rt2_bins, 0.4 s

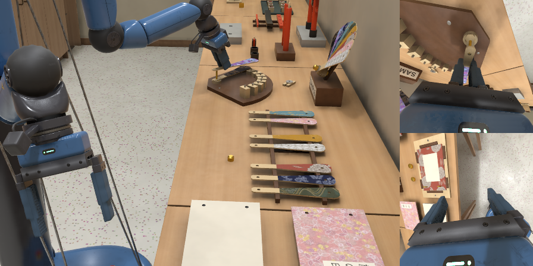R 354 -473 992, 31 -29 -91, -93 -30 -22, 94. L 373 546 891, 29 32 -90, -75 66 -1, 17. Base. Camera 679 -992 1435, -22 86 -46, 97 25 0

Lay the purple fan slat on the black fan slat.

0 128 128 128 128 128 128 0 128 128 123 128 128 128 255 128 128 128
